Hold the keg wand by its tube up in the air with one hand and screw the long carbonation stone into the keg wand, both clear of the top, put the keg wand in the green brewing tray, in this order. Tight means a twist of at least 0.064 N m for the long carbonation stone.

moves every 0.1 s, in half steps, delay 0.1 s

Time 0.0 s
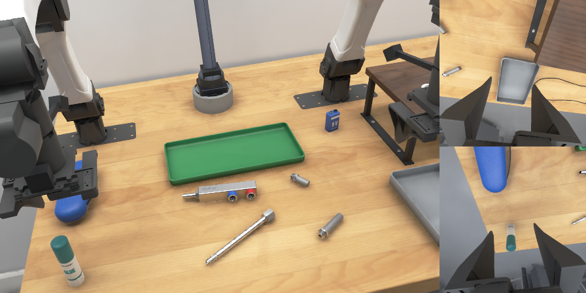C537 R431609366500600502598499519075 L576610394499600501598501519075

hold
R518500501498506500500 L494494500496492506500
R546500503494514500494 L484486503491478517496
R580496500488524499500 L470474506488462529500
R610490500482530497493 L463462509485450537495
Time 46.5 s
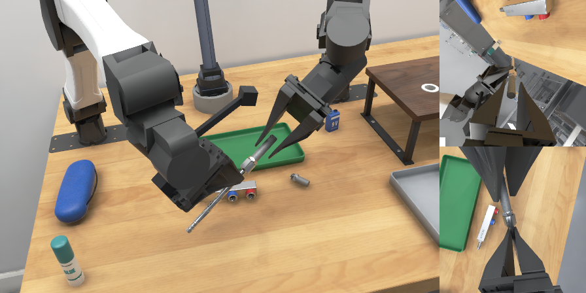C537 R497611372539589525553501415008 L508604381426545450566561456026

L502496502612436576500
L502494504612436576500
L500496504612434576500
L498502502610436572491
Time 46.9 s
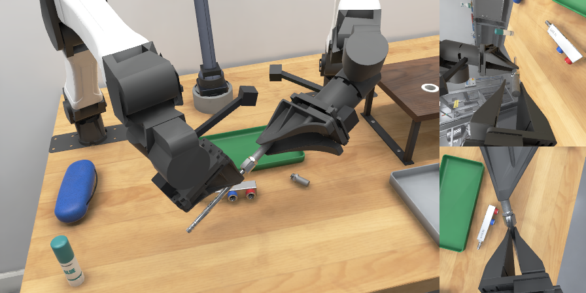C537 R497611372539589525553501415008 L508601380425543450532590530026

L500502502587448560500
L504496498555464538490
L504494496500498502500
L504496494450528468500
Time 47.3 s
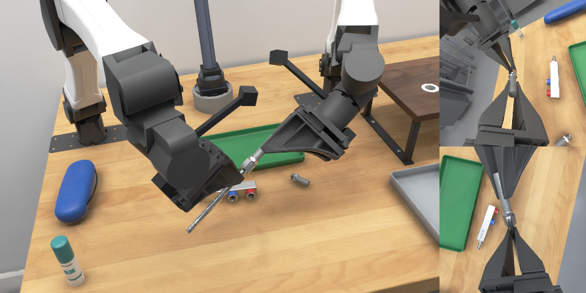C537 R497611372539588525552501415008 L508603381426545450486562577012

L498496494418550446500
L496498494403558435500
L498490494399560433490
L499484492395558433500
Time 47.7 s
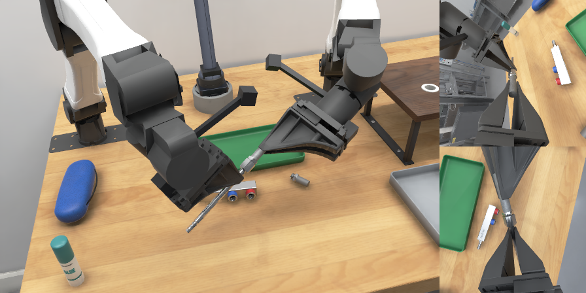C537 R497611373539588525553501415008 L508603381426545451519585550012

L499484492395558433500
L499482492393558434500
L499482492393560434500
L499482492395560433500
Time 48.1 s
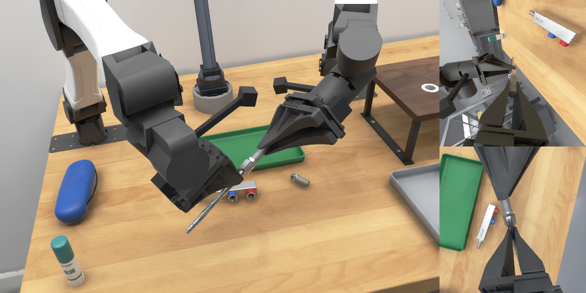C537 R497611372539589525553501415008 L508603381426545451559579484012

L500486494395560433500
L500488496395558435500
L500490496393558436500
L500488498393560436500
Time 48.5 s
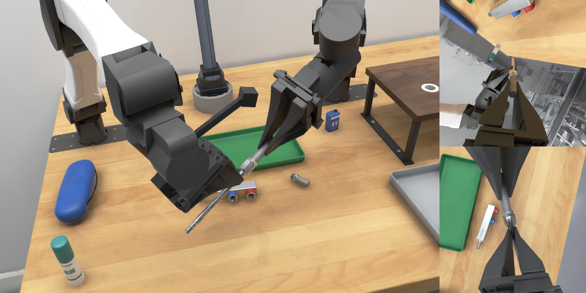C537 R497611372539589525552501415008 L508603381426546451564526428012

L500486498395560433500
L500486498395560435500
L498486498395560435500
L498486498399558439500
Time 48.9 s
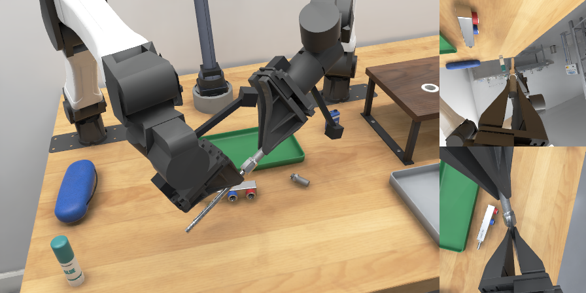C537 R497611372539589525552501414008 L508604380426545450530457415012

L498484500416546450500
L498484500435536463500
L498484500448528472500
L496484500456524475500
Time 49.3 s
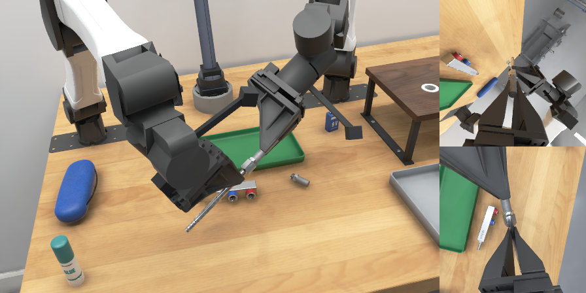C537 R497611372539588525551501414008 L508604380426545450488418443012

L496484502467516484500
hold
hold
L496484500490504499500
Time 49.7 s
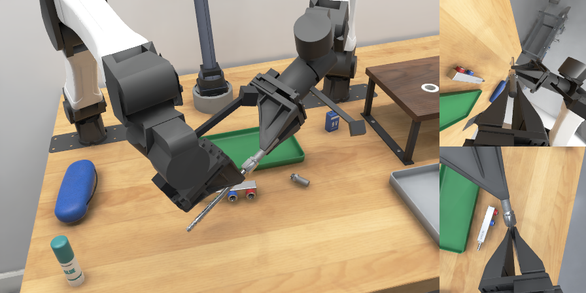C537 R498611372540588525551501414008 L508604380426545450474412459012

hold
hold
L496484500490504499538
hold
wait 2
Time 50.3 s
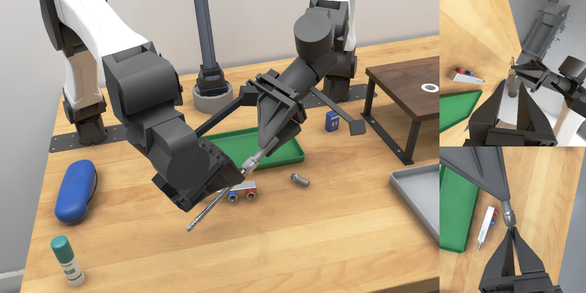C537 R498611372540588525551501414008 L508604380426545450473412460040

L500484504494502500500
L521482515498500502500
L546480531504498504500
L569466541511494507500
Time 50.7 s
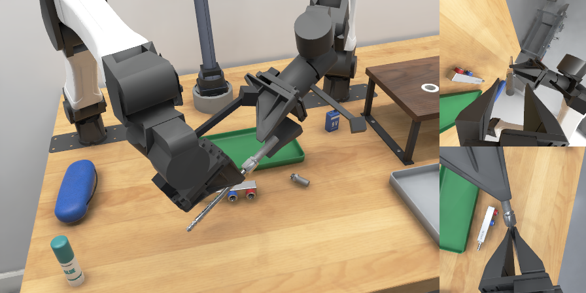C537 R498611372540588525551501414008 L509602381426544449473412462050

R498492502498496498500 L583448544515490511500
R499500512494482498500 L588442550523488516500
R498506522488466501500 L590440552530484520500
R496510530480450499500 L582438548530484522500
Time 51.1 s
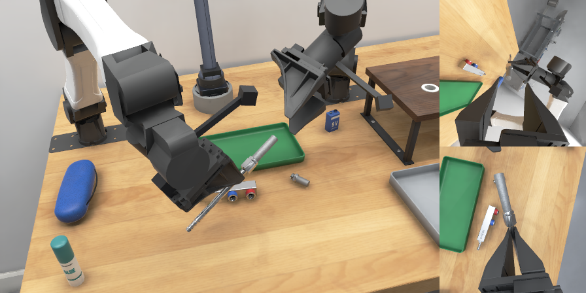C537 R497611373539588526554500416008 L522595387426544449480414454050

R501510538476436498500 L571440541524484520500
R501510544474424496500 L554450532517488517500
R499508548472416496500 L540460525513492511500
R496500552470412494500 L525472516507496508500
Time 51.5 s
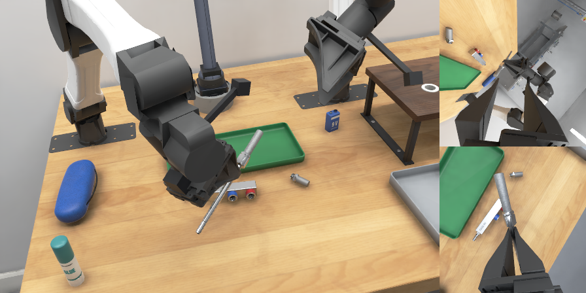C537 R496613379531592526579490439008 L535587394426545449494421439050

R496494552469410492500
R494496553471408494500
R494498553473410494500
R498498550473410494500
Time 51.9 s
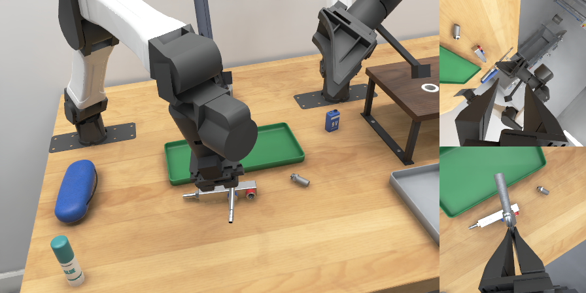C537 R495615388520595524598482490008 L538586396426545449498423436050

R499496548473410492500
R498496550475408494500
R496498552478408496500
R494500553480408497500
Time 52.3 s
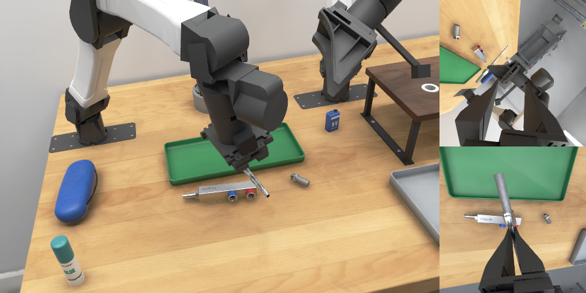C537 R495616396512598518588481544008 L538586396426545449498423436050

R494500553480408497500
R494498551480406499500
R494496551480406499500
R494496551482406501500
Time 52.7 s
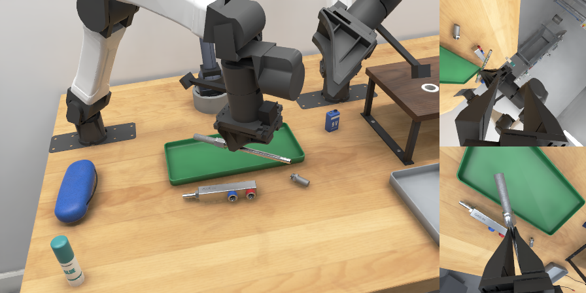C537 R494618404504599511552488585008 L538586396426545449498423436050

R494500551484408501500
R494512551486416503500
R493528549488430503500
R493552545492454503500
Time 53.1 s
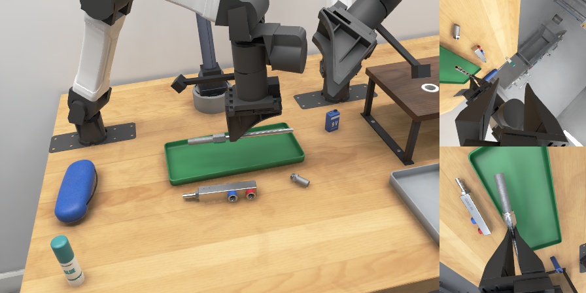C537 R493620413499600503501497600008 L538586396426545449498423436050

R493568537494478504500
R492564529496492502500
R493548519
R495532510
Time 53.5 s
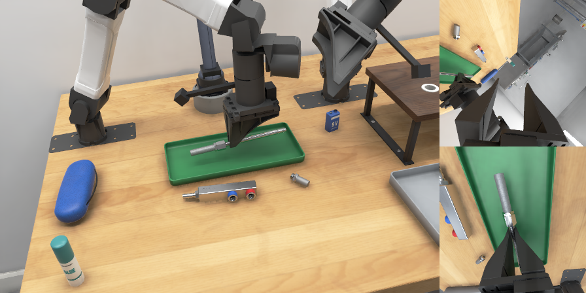C537 R492630420497600500481500598008 L538586396426545449498423436050

hold
hold
hold
R498508500497500508500
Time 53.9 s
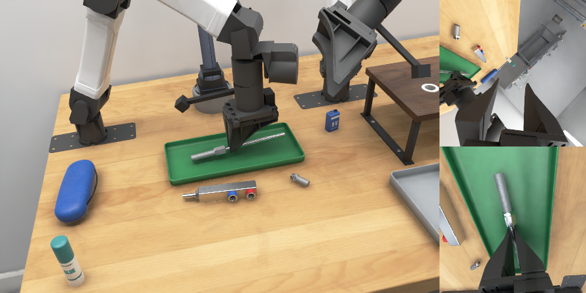C537 R492633421497600500481500598008 L538586396426545449498423436050

R498512500497500512500
R500514500497500514500
R502510498497500512500
R504506498
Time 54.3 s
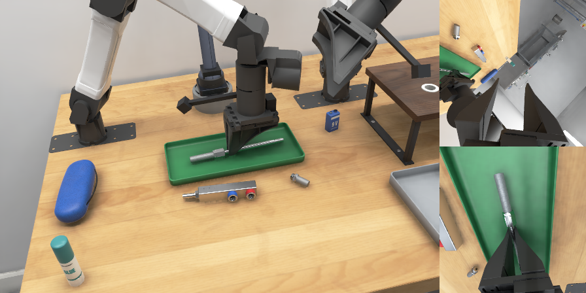C537 R491635421491600499481499598008 L538586396426545449498423436050

R504506498496500504500
R504506498496500504500
hold
hold
